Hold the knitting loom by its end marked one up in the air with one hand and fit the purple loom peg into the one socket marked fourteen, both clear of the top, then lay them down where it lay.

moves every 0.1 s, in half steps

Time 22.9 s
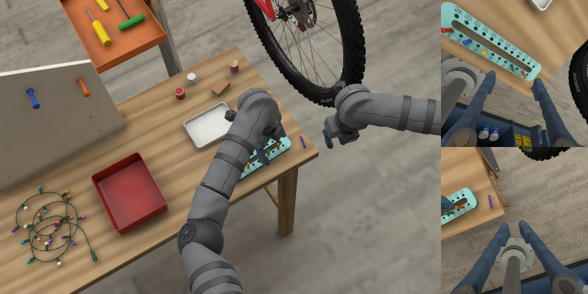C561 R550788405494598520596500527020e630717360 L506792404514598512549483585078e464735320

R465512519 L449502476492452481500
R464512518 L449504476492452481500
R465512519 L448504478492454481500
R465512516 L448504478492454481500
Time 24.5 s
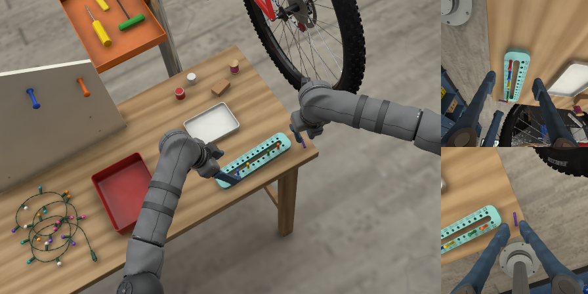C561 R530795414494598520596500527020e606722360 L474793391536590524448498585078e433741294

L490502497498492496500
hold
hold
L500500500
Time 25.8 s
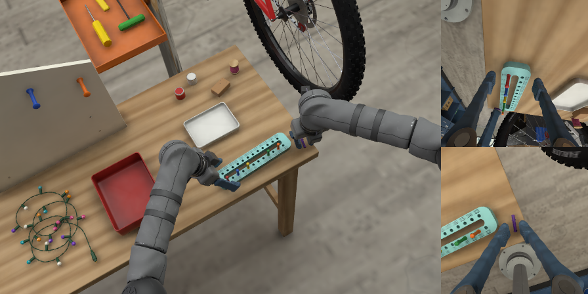C561 R531806415494598520596500527020e604728359 L473805390537590524445500584078e435746293

R500530500500502500492 L500528500502500501460
R500520500 L498516499502500501460
R499512502 L498506499502500501460
L500502500500500500500
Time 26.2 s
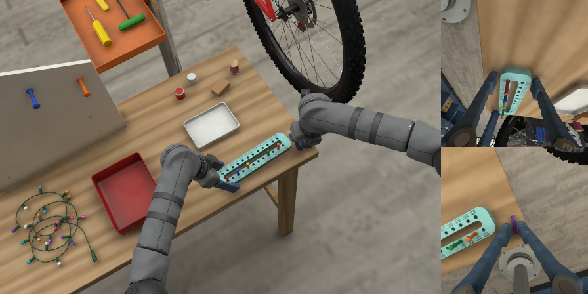C561 R530809415495598520597500526012e603730358 L473807390536590524445499584061e435747292

L500500500500500500460
R502504501500500500494 L500500500500500500490
R502504501500500500494 L500500500500500500490
L500500500500500500490
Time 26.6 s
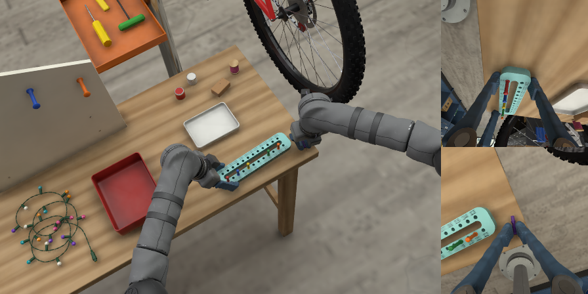C561 R531809415495598520597500526006e603730358 L473807390536590524445499584058e435747292

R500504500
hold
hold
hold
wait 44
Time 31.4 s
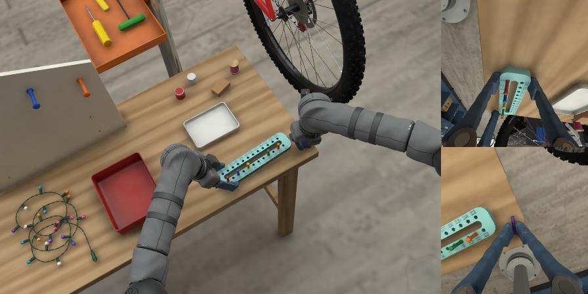C561 R530809415494598520597500526006e603730358 L473807390536590524445499584058e435747292

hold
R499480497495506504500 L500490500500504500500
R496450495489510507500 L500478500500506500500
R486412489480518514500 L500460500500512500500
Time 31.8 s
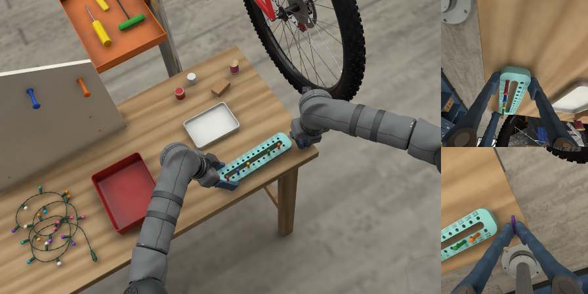C561 R530805415493598517597503523005e604729358 L473806390537590524447499585058e435747292

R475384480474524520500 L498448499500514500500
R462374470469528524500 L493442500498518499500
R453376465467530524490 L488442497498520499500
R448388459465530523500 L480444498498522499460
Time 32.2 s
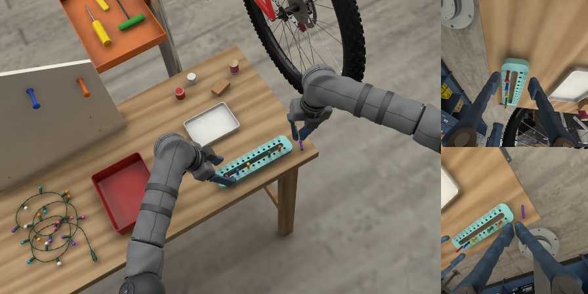C561 R525786410482598503598517506002e605721360 L472797390539590520455500589060e434743294

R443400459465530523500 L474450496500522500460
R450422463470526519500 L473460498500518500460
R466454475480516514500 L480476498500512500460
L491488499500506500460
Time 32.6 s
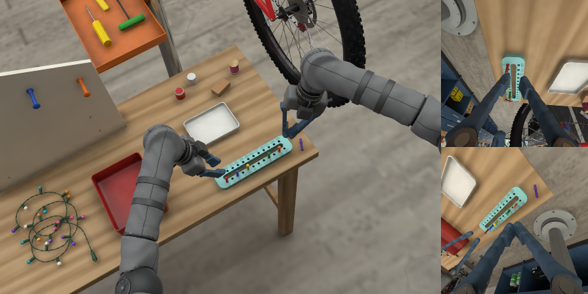C561 R517774405472596492596527490000e602716361 L469791390541590516464500593005e434739296

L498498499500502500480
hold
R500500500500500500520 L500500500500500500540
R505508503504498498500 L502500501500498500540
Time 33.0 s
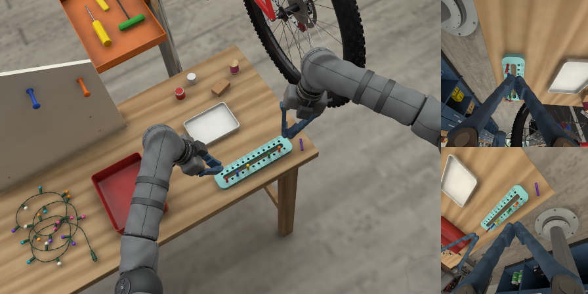C561 R517774405472595491596527490000e602716360 L468790390541590516464500593000e434738296

R512518507509498493500 L504502500500496500540
R520534514515494486500 L507504500500492500540
R528548519521492480500 L510508499500490500540
R534560525526490476500 L513510501500486500538
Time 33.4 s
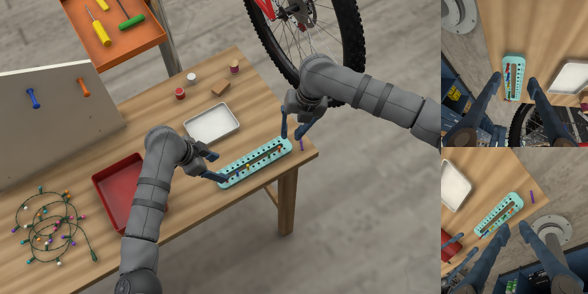C561 R520779407479598498598521495020e602717360 L470791390540590518460500592069e433739295

R536564526529490475500 L513510501500486500500
R539566528530490474500 L515510502500486500500
R537566527530490474500 L513510501500486500500
R535558523526490476500 L513508501500486500500
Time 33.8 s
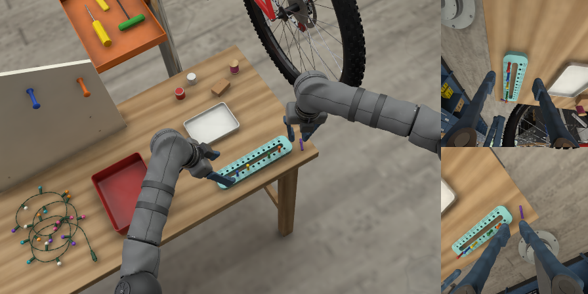C561 R526790411493599513600507503020e603719360 L472793390539590521453500588078e433740294

R526546518520492482500 L509506501
R516528512514494488500 L507504500500494500500
hold
R503506502
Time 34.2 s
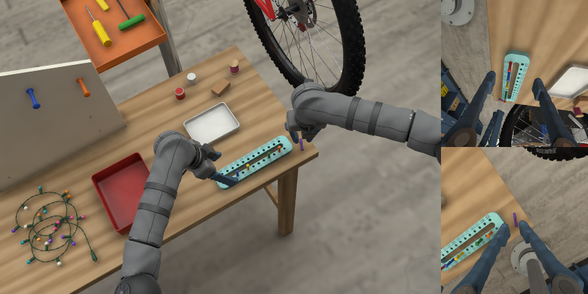C561 R529795413499598520600500506020e602722360 L473793390538590522450500587078e433741294

hold
hold
R502510501 L500510500
R502522501 L500522500
R502538501 L500538500
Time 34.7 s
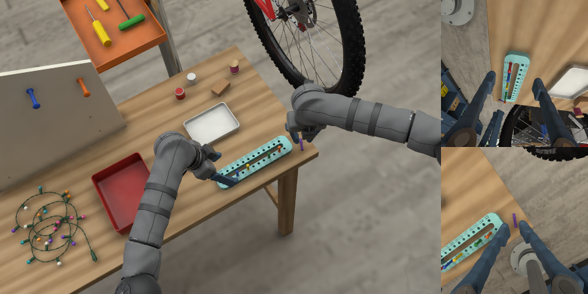C561 R529796413499598521600500506020e602722360 L473795390538590522450500587078e433741293

R501550498 L499548502
R501556498 L499554502500498500500
R500556500 L500556500
R498548499 L500548500
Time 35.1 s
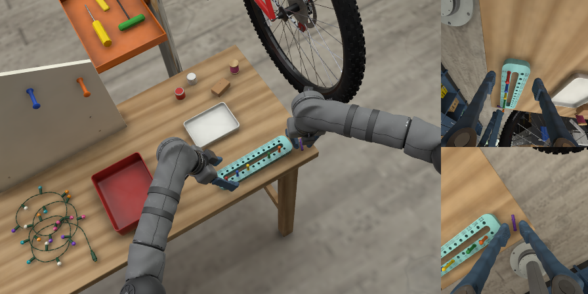C561 R529804413499598520600500506020e601727358 L473803390538590522450500586078e435745293

R500536500500500500492 L500536500500500500460
R500524500 L500522500500500500460
R502516501 L500510500500500500460
L500504500500500500460
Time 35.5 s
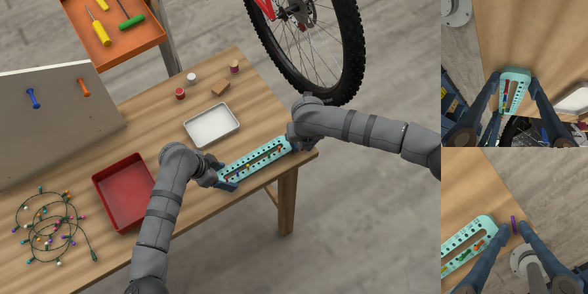C561 R529809413499598520600500506020e600729358 L473807390538590522450500586059e436747293

L500502500500500500490
L500502500500500500490
R502504501500500500494 L500502500500500500490
R502504501500500500494
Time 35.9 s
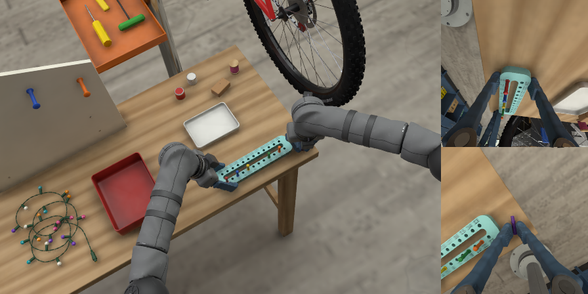C561 R529809413499598520600500506007e600730358 L473807390538590522450500586058e436747293

R500504500
hold
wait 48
R501484498495506504500 L500490500500502500500
R500460496489510510500 L500480500500506500500
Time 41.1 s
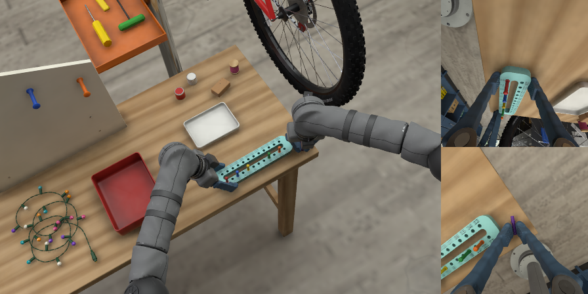C561 R529808413498598519600501505007e600730358 L473807390538590522450500587058e436747293

R495424490481518516500 L500462500500510500500
R486396480473522521500 L498448499500514500500
R472386469469524524500e515446514 L492442498501518498500
R462386458467526524500 L484440495501520498500
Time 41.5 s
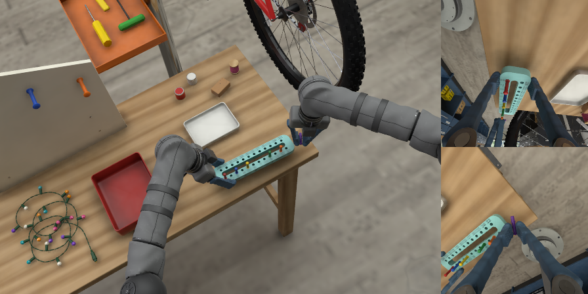C561 R527793410488599507599512493007e604724359 L472799390539590519457500590058e435743294

R452394452466526526500 L476446493499520497500
R445402448466526526500 L468450490498520499500
R441412446466526526500 L463456487498520499500
R440420445466526526500 L457460486500520500500
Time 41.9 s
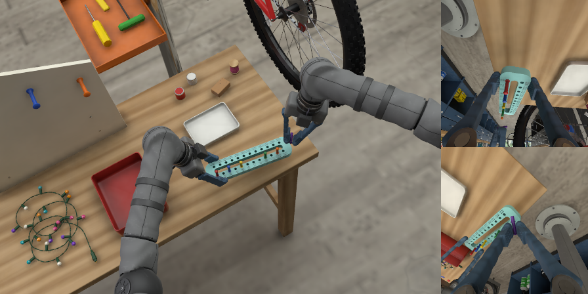C561 R518778402475596492594523475007e604717361 L467791388542590514467500595058e433739296

R439430447466526526500 L454464484500518500500
R439438449466528526500 L453466486500518500500
R442448453466528526500 L451466484500518500500
R445456455466528526500 L451466484500520500500
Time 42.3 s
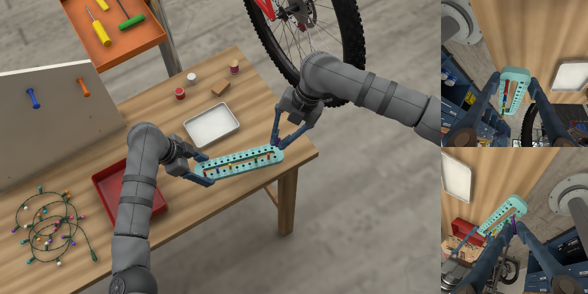C561 R509768394459589480585529457007e604716361 L460786385543590510477500597058e432735296

R449462460466526526500 L451466484500518500500
R452468464466526529500 L451466484500518500500
R455476470466526529500 L452468483500518500500
R459482475467526527500 L451466484500520500500
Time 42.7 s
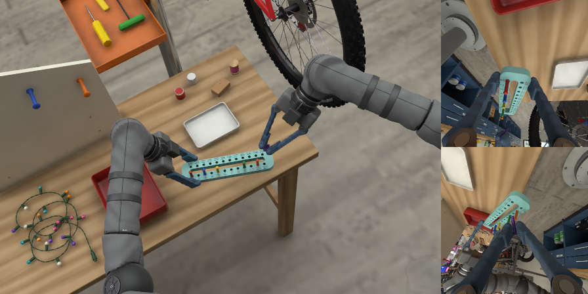C561 R501763388444578472573531439007e607720360 L452781383543590506487500599058e430731296

R461486479466526526500 L452468483500520500500
R465490481466528526500 L453468486498518499500
R467494485467528527500 L462474486498514499500
R471498487467528527500 L470478491500512500500
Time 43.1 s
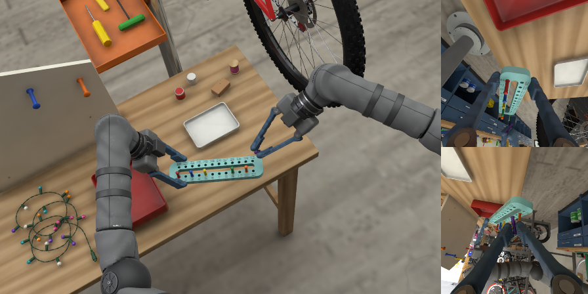C561 R495762385429563468559528424007e610727359 L445776380544590501497500600058e430727298

R473500491467526527500 L483488494
R475504492467526527500 L490494497500504500500
R477504496467528527500
R479506497467528527500
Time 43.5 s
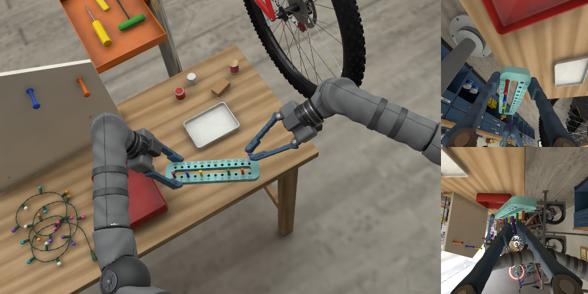C561 R491762384417547470543520412007e614736357 L443775380544590500499500600058e430725298

R480506498467528527500
R482508499467528527500
R482508499467528527500
R486508501467526527500
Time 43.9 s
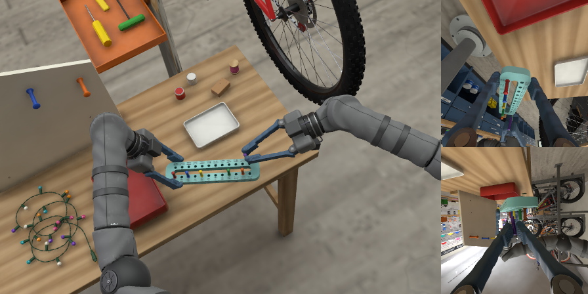C561 R488763384407529477527509404007e617747352 L443775380544590500499500600058e430725298

R486506501472522523500
R490506501478516517500
R493504500487510511500
hold
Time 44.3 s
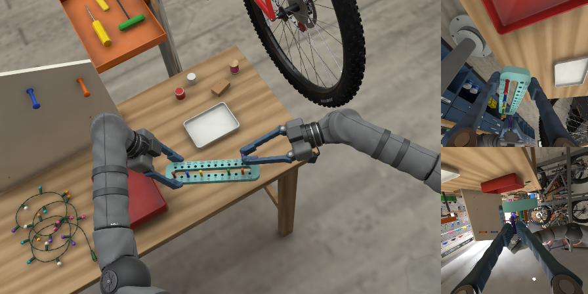C561 R487764384403518482518500402007e618754348 L443775380544590500499500600058e430725298

hold
hold
hold
R498508499502500501500
R496514500
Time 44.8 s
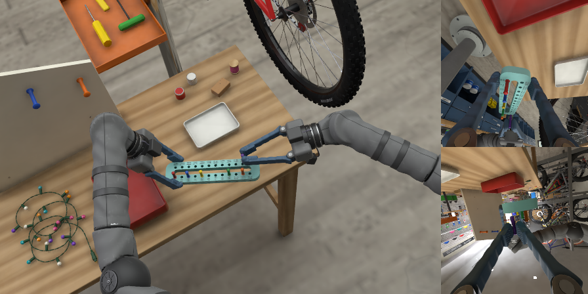C561 R487764384403517482518499402007e618755347 L443775380544590500499500600058e430725298

R496516500
R496512500
R498510499
R500508500
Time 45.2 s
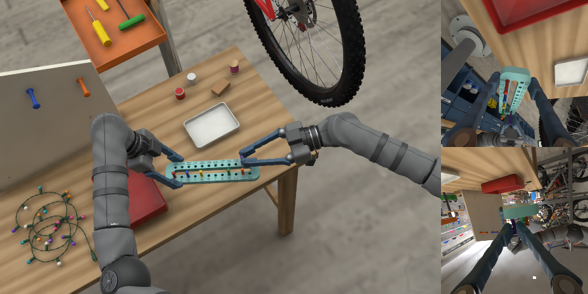C561 R486766384403517482518500402007e617756347 L443775380544590500499500600058e430725298

R500508500
R500506500
hold
hold
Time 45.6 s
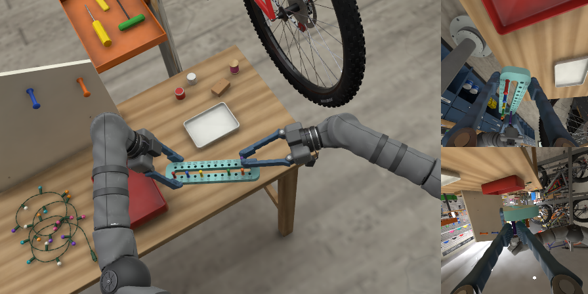C561 R486767384403517482518500402007e617757346 L443775380543590500499500600058e430725298

R500500500
hold
hold
R500500500500500500509
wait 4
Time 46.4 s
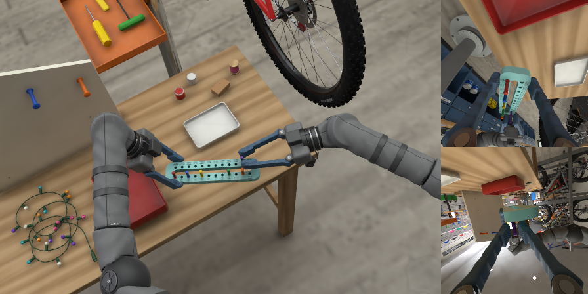C561 R486767384403517482518500402016e617757346 L443775380544590500499500600058e430725298

hold
R506500501499500502500
R520498502499500506500
R538500507499500513500
R555500510498500520500
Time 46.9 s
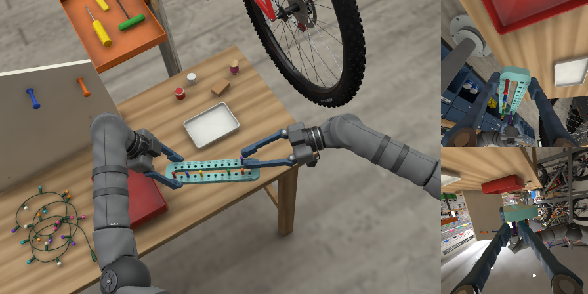C561 R488767384403515482518500402016e619758345 L443775380544590500499500600058e430725298

R565508511497500524500
R565522511494500525500
R553528509520498526540e500554453
R532522505562498525540e484550457
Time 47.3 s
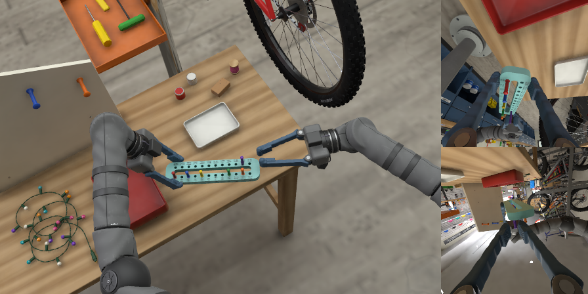C561 R498770386402502482518502402016e622766339 L443775380544590500499500600058e430725298

R515510502602498524540
R504504500627500525540
R502502501637502524540
R500502500639502525522
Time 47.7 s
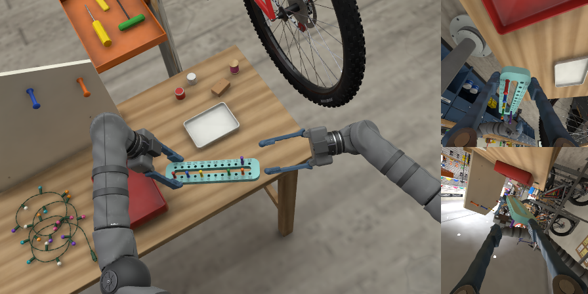C561 R500771386402499482514560421056e618772334 L443775380544590500499500600058e430725298

R500500500642502525500
R498500499642502525500
R493500500618500522500
R483500497576500513500
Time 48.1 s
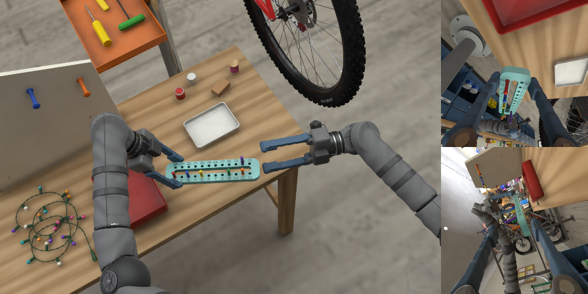C561 R500771386402499482502599484070e613776330 L443775380544590500499500600058e430725298

R470500496
R456500492
R445498490
R439498489
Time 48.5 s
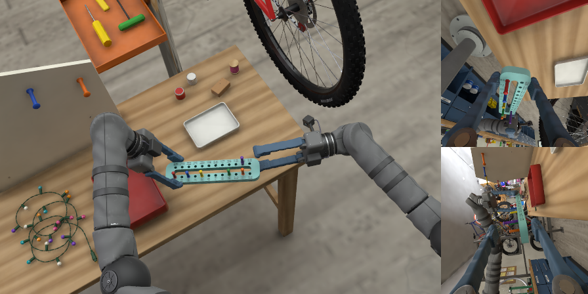C561 R494771385402499482499600500070e607776329 L443775380544590500499500600058e430725298

R443500489
R454500491
R468500495
hold
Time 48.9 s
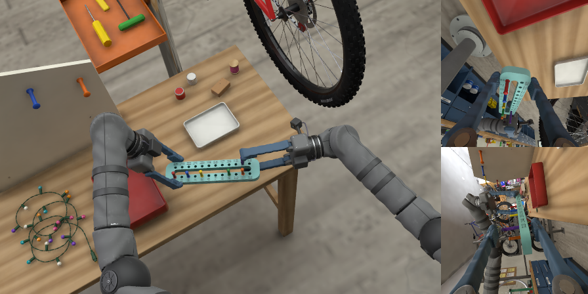C561 R486771384402499482499600500070e602775329 L443775380544590500499500600058e430725298

hold
hold
hold
R501498498500500500487
R501498498500500500481
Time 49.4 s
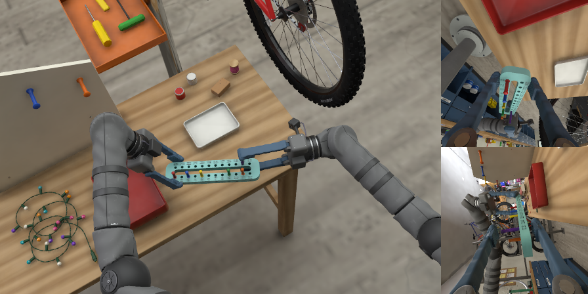C561 R485771384402499482500600500070e601774329 L443775380544590500499500600058e430725298

hold
hold
hold
R500500500500500500478
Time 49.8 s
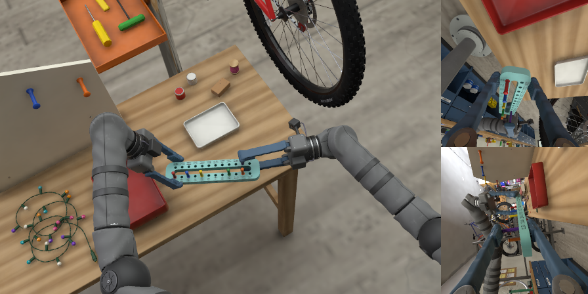C561 R485771383402500482500600500050e601775329 L443775380544590500500500600058e430725298

hold
R500502500
R500502500502500501500
hold
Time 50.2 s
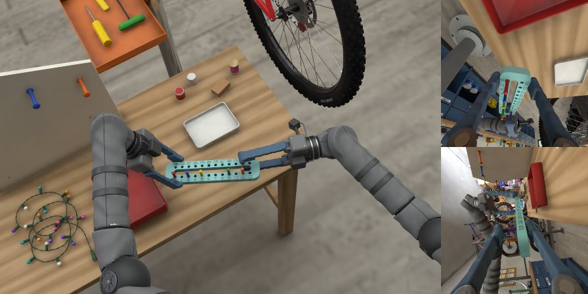C561 R485771383402500482500600500043e601775329 L443775380544590500500500600058e430725298

R500502500
L500500500
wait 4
R502500501502500501518
hold
hold
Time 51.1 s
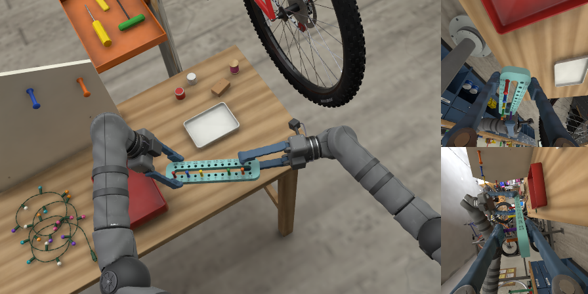C561 R485772383402500482500600500043e601775329 L444775380544590501500500600058e430725298

hold
hold
hold
R503500499
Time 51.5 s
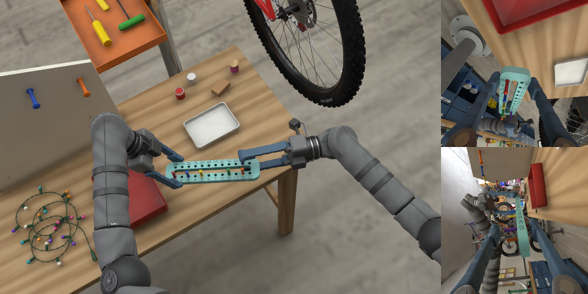C561 R486772384402500482500600500062e601775329 L443775380544590500499500600058e430725298

R515500502
R532500505
R550500509
R563502512
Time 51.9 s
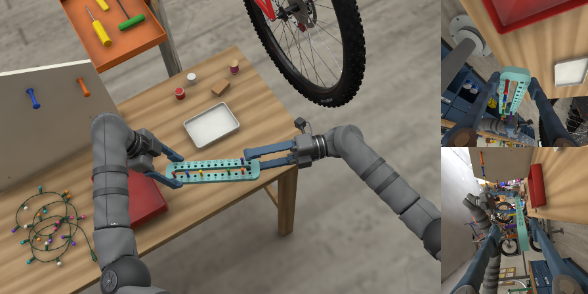C561 R491772384402500482500600500062e604775329 L443775380544590500499500600058e430725298

R569502513
R564502510483500497460
R544500508444498492460
R523500504403498483460
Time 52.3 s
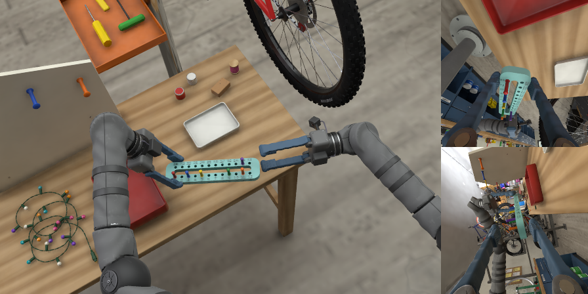C561 R500772386402500482502599486054e612776329 L443775380544590500499500600058e430725298

R508500502375498479500
R502500501363500476473
R500500500361500475500
R500500500359500474500
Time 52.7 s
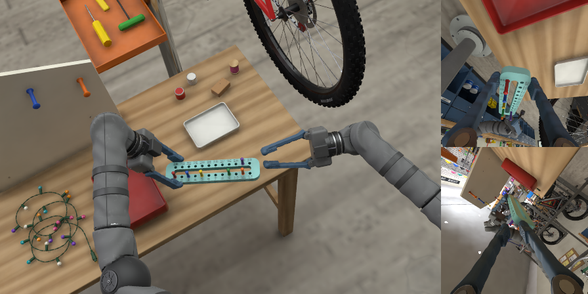C561 R500772386402499482514563423016e617773333 L443775380544590500499500600058e430725298

R500500500359498474500
R498496499375500479500
R494486499415500486500e507488511
R483476497456500492500e494494506
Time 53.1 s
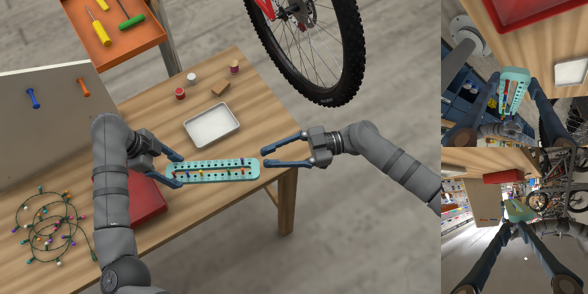C561 R500771386402499482518504402016e621769336 L443775380544590500499500600058e430725298

R465470493
R448472490
R435482489
R433492488
